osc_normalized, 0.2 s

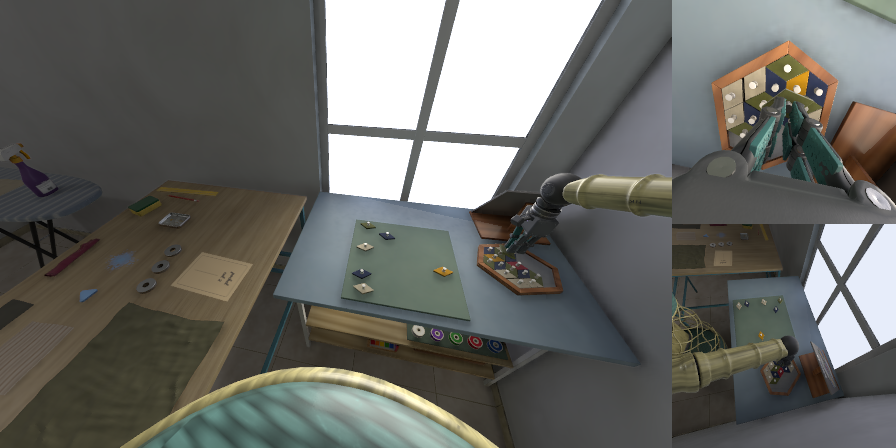R 868 -279 98, -1 1 -100, 96 29 0, 9. Camera 125 37 670, 67 33 -67, 45 -89 0

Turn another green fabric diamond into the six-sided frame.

[0.117, -0.262, -0.038, -0.004, 0.000, -0.130, 1.00]
